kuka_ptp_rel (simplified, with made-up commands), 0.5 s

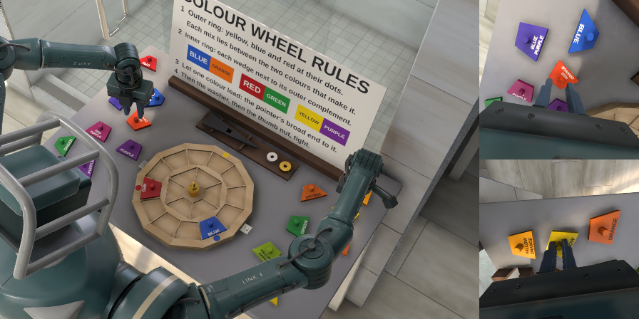R joints 88 34 -101 43 -82 81 -91, 613 -364 25, 0 1 -100, -99 -16 0, 12. L joints 108 39 -124 85 -74 70 -122, 525 251 50, 0 1 -100, 33 -94 -1, 27. Torso joints 354. Base. Camera -205 -528 1401, 47 29 -83, 56 -83 4

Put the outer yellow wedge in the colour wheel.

R: PTP_REL {A1 4.87, A2 0.28, A3 -3.18, A4 12.22, A5 2.01, A6 0.76, A7 38.08}
R: GRIP(7.5)
L: PTP_REL {A1 0.00, A2 -0.04, A3 0.01, A4 -0.06, A5 0.03, A6 0.03, A7 -0.02}
